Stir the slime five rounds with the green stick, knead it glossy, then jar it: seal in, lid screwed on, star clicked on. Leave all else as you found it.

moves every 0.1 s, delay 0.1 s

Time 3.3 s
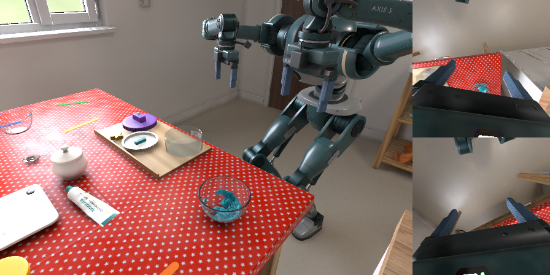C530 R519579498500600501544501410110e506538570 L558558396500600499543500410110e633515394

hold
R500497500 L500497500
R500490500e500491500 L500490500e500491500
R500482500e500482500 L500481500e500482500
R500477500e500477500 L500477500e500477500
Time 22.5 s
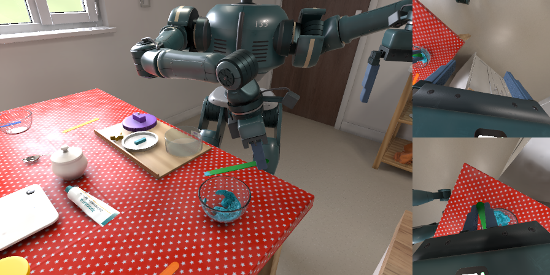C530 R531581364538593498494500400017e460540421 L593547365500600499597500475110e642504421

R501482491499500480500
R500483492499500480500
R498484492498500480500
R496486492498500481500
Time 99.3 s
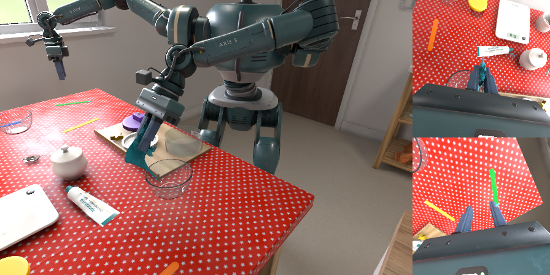C530 R350579511500600500463500593038e417503537 L463576373456580458430500572012e561513398

L521499503503499496500
L522499503504498497500
L522500503504498497500e515491498
L522500503503498497500e515492498
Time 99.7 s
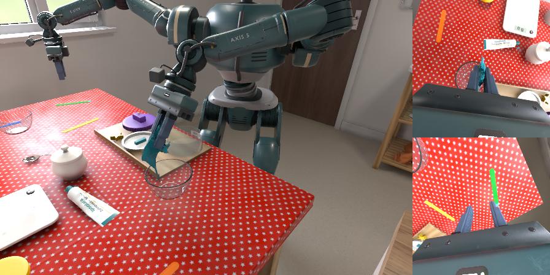C530 R350579511500600500463500593038e417503537 L472576374461584461429499570012e567510397

L521500503502499497500e515494498
L517500503502499498500
L512500502502499498500
L507499501
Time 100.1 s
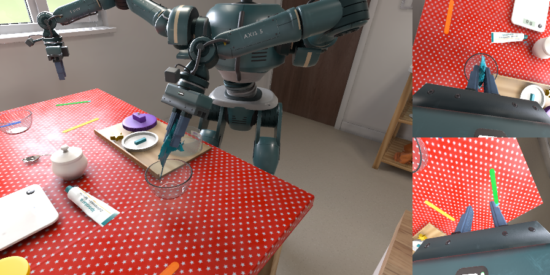C530 R350579511500600500463500593038e417503537 L480576375465586463427500569012e572508396

hold
L500500500
hold
R501500498500499500496
R508500489499495501500
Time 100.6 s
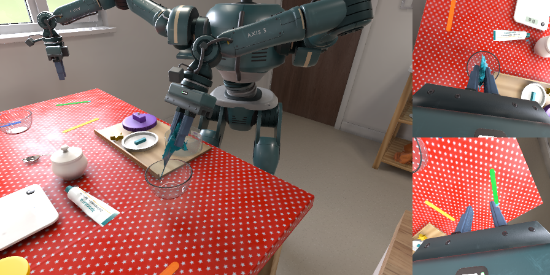C530 R350579511500600500463500593038e417502537 L481576375465587464427500569012e573508396

R516500478498491503500
R525499466496486504500
R530499458495482504500
R532499454495481504500
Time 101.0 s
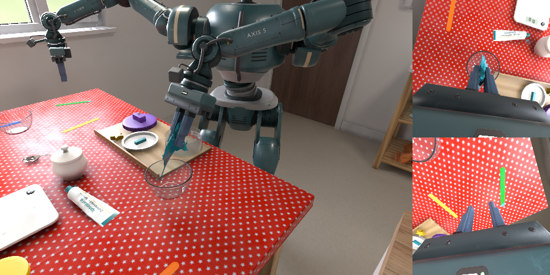C530 R358578500496600496449502586034e421499540 L481576375466587464427500569012e573508396

R533499454495481504500
R534499454494481503500
R534499454493481503500
R534499454493481502500e496507501
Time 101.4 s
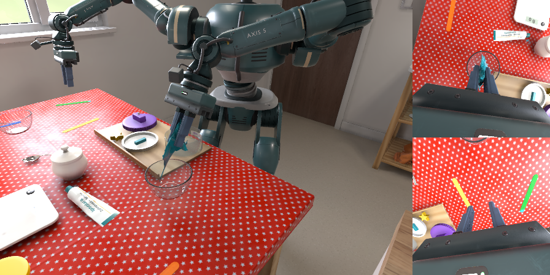C530 R372578481493599486427504568034e423497541 L481576375466587464427500569012e573508396

R534499454494480502500e493510499
R534499454493480502500
R534499454493481501500
R535499454493481501500
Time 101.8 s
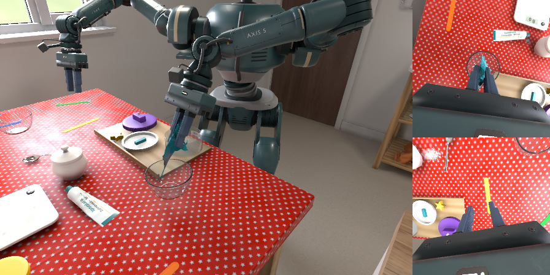C530 R387578462495597475410507544034e419501539 L481576375466587464427500569012e573508396

R535499454493480500500
R535499454493480500500
R535499454493481499500
R537499455493481499500
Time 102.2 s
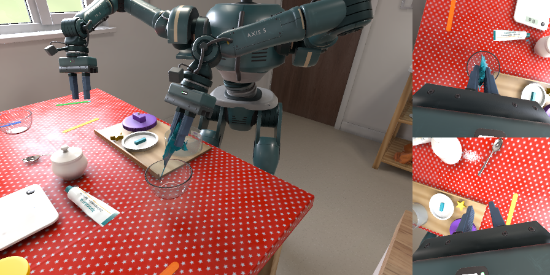C530 R401577442503594466402509516034e411509532 L481576375466587464427500569012e573508396

R536499455493480499500
R536499455493480498500
R536499455493480497500
R537499456494480497500
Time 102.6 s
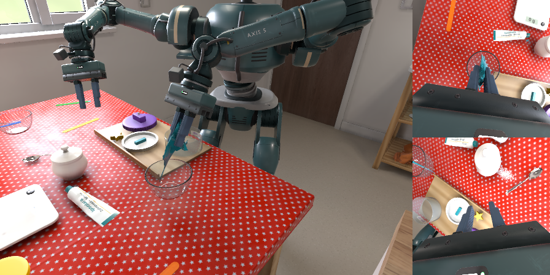C530 R416577424516590460402512486034e403524518 L481576375466587464427500569012e573508396

R537498456494481497500
R537498456494481497500
R537499457494480497500e501542447
R536500458494481496500
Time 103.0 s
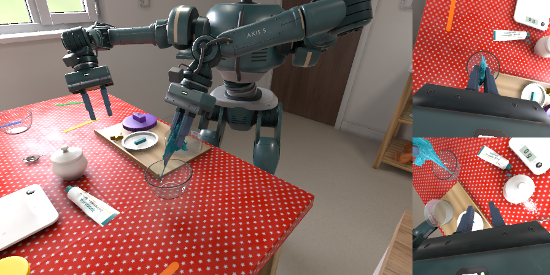C530 R432576405532586459410514458034e400545497 L481576375466587464427500569012e573508396

R535502461495483496500
R533505464496484496500
R530506467496486497500
R528508470497488497500
